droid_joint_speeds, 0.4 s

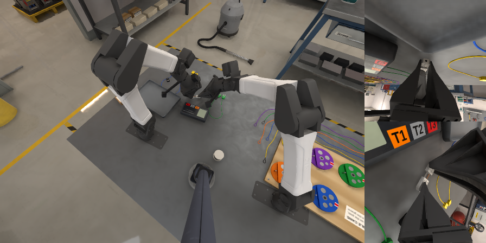R joints 45 45 83 12 60 55, 365 170 17, 5 75 -66, -4 66 75, 0. L joints 8 -4 136 23 64 -45, 344 212 14, 30 -49 -82, 86 51 1, 15. Camera -103 30 626, 42 22 -88, 46 -89 0

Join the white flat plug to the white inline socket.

[0.00, 0.00, 0.00, 0.00, 0.00, 0.00, 1.00, 0.01, 0.02, -0.02, -0.01, 0.01, 0.01, 0.94]
